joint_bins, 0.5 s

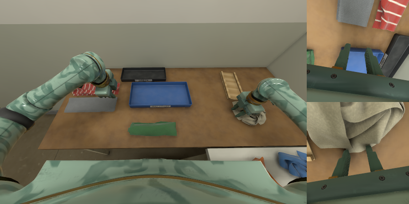R joints 17 61 -16 95 96 -108 -47, 403 -474 18, -2 0 -100, -100 -6 2, 35. L joints 54 43 -51 122 98 -129 17, 455 202 131, 26 0 -97, 97 1 26, 33. Torso joints 324. Base. Head 0 58. Camera 140 0 545, 53 0 -85, 0 -100 0

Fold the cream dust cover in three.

127 125 128 125 124 131 119 82 128 128 128 128 128 128 128 76 128 128 128 128 128 128
